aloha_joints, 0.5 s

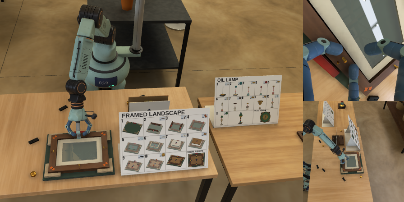R joints 18 34 97 33 18 13, 595 -162 46, 45 -1 -89, 45 -86 24, 39, tips 0 -28 133, 24 14 133, -23 14 133. Torso joints 266. Base. Camera 1634 -71 1221, -72 18 -67, 17 98 8
[0.309, 0.589, 1.693, 0.582, 0.311, 0.222, 0.27, 0.000, -0.028, 0.133, 0.024, 0.014, 0.133, -0.023, 0.014, 0.133, 0.266, 0.000, 0.000, 0.000]

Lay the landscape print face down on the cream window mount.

[0.312, 0.545, 1.705, 0.536, 0.340, 0.268, 0.27, 0.000, -0.028, 0.133, 0.024, 0.014, 0.133, -0.023, 0.014, 0.133, 0.266, 0.000, 0.000, 0.000]
